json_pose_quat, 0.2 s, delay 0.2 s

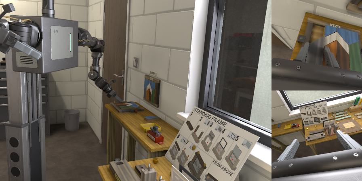R 349 -509 481, 75 44 -50, 54 -84 7, 110. L 238 656 49, 58 45 -68, 61 -79 0, 44. Base. Camera 871 -1220 558, -25 94 -21, 96 27 5
{"right": {"position": [0.349, -0.509, 0.481], "rotation": [0.115, -0.825, -0.261, -0.488], "gripper": 0.110}, "left": {"position": [0.238, 0.656, 0.049], "rotation": [0.129, -0.866, -0.298, -0.380], "gripper": 0.044}, "base": [0.000, 0.000, 0.000]}

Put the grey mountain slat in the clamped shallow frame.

{"left": {"position": [0.236, 0.655, 0.043], "gripper": 0.034}}
